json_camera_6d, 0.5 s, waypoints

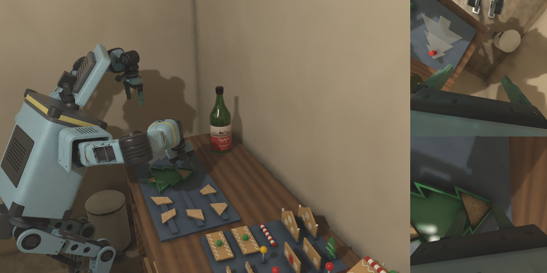R -84 145 1582, 23 84 49, 91 -36 20, 59. L -351 -183 1815, 4 90 43, -65 -31 69, 110. Base. Camera 855, -3 -90 -43
{"right": {"position": [-0.084, 0.145, 1.582], "rotation": [-0.345, -0.399, 0.850, 0.910, -0.364, 0.198], "gripper": 0.059}, "left": {"position": [-0.351, -0.183, 1.815], "rotation": [-0.759, 0.307, -0.575, -0.650, -0.308, 0.694], "gripper": 0.110}, "base": [0.000, 0.000, 0.000]}

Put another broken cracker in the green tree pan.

{"right": {"position": [-0.080, 0.125, 1.533], "rotation": [-0.329, -0.409, 0.851, 0.921, -0.339, 0.193], "gripper": 0.070}, "left": {"position": [-0.351, -0.183, 1.815], "rotation": [-0.759, 0.307, -0.575, -0.650, -0.308, 0.694], "gripper": 0.110}, "base": [0.000, 0.000, 0.000]}
